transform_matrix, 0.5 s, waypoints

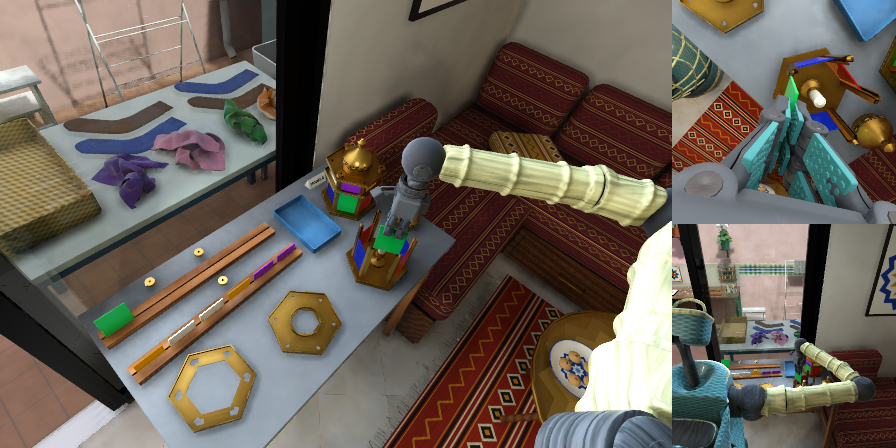R 557 -459 258, 0 0 -100, 60 -80 0, 2. Base. Camera 278 83 948, 42 -48 -77, -63 -76 13
matrix: 0.801 0.599 -0.003 0.557 0.599 -0.801 0.001 -0.459 -0.002 -0.002 -1.000 0.258; gripper: 0.002
base: 0.000 0.000 0.000

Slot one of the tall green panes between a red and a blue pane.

matrix: 0.801 0.598 -0.001 0.557 0.598 -0.801 0.001 -0.460 0.000 -0.001 -1.000 0.247; gripper: 0.000
